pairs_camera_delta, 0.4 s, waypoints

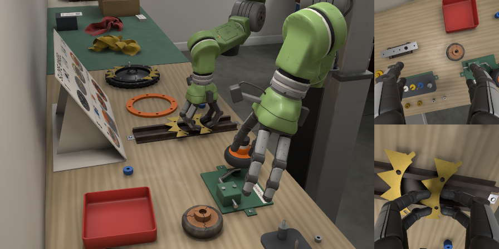R 43 6 1243, -1 88 48, 89 -21 41, 16, tips 18 -18 131, 18 15 132, -18 15 132, -18 -17 132. L 113 77 713, -33 87 38, -2 -41 91, 126, tips 18 74 147, 18 -74 147, -18 -74 147, -18 74 147. Base. Camera 1438, 1 -88 -48

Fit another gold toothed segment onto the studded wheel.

R: position x=+0 y=-1 z=+1 rotation rx=+0.0 ry=-0.4 rz=-0.2 grip=-15 thumb thumb_x=+0 thumb_y=+5 thumb_z=-4 index index_x=+0 index_y=-10 index_z=-7 middle middle_x=+0 middle_y=-10 middle_z=-6 ring ring_x=+0 ring_y=+12 ring_z=-7 | L: position x=+0 y=+0 z=+0 | base forward=+0 left=+0 turn_left=+0.0
